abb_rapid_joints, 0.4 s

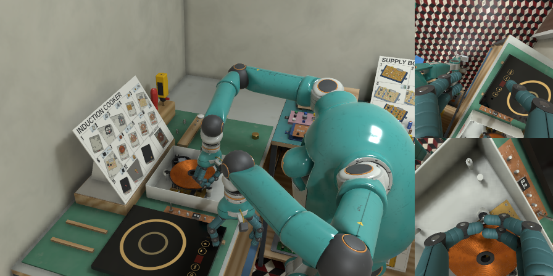R joints 93 49 -79 109 -94 78 -142, 433 -76 66, 5 5 -100, 75 66 7, 0, tips 0 -10 129, 12 8 131, -12 4 129. L joints 87 94 -58 129 -72 92 68, 341 292 198, -1 0 -100, 98 18 -1, 78, tips 0 48 146, 12 -47 147, -12 -47 147. Torso joints 469. Base. Camera 366 1004 976, 5 -83 -55, -100 -7 1
T_ROB_R: MoveAbsJ [93.1,49.3,-79.2,108.8,-93.8,78.4,-141.7], vmax, fine, tool0;
T_ROB_R: g_MoveTo 0.0;
T_ROB_R: Set_thumb [0.0,-9.7,128.8];
T_ROB_R: Set_index [11.5,8.1,130.6];
T_ROB_R: Set_middle [-11.5,4.1,129.2];
T_ROB_L: MoveAbsJ [86.8,93.8,-58.5,129.0,-71.5,91.7,68.1], vmax, fine, tool0;
T_ROB_L: g_MoveTo 78.1;
T_ROB_L: Set_thumb [0.0,48.4,145.5];
T_ROB_L: Set_index [11.5,-46.9,146.6];
T_ROB_L: Set_middle [-11.5,-46.6,146.6];
Set_torso [468.5];
Set_base [0.0,0.0,0.0];

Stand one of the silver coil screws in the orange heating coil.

T_ROB_R: MoveAbsJ [92.8,49.2,-79.4,108.7,-94.2,78.1,-141.6], vmax, fine, tool0;
T_ROB_R: Set_thumb [0.0,-8.2,128.0];
T_ROB_R: Set_index [11.5,5.2,129.1];
T_ROB_R: Set_middle [-11.5,3.9,129.3];
T_ROB_L: g_MoveTo 78.2;
T_ROB_L: Set_thumb [0.0,48.8,145.5];
T_ROB_L: Set_index [11.5,-47.3,146.6];
T_ROB_L: Set_middle [-11.5,-47.8,146.6];
